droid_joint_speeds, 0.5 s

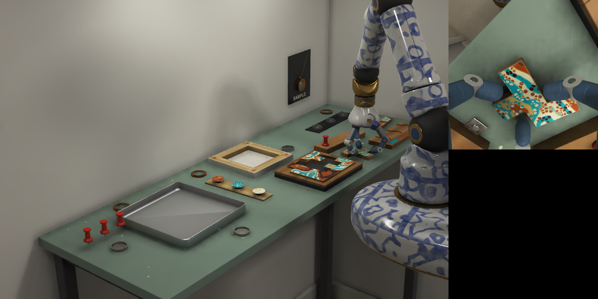R joints 32 28 -16 117 13 37 -68, 342 -285 11, 0 1 -100, 98 19 0, 48, tips 0 -32 132, 28 16 133, -28 16 133. Torso joints 511. Base. Camera -371 1573 804, 51 -78 -37, -84 -53 -3

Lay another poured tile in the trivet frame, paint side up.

[0.00, 0.00, 0.00, 0.00, 0.00, -0.01, 0.00, 0.81, 0.000, 0.023, 0.000, -0.022, -0.014, -0.001, 0.023, -0.012, 0.000, 0.000, 0.000, 0.000, 0.000]
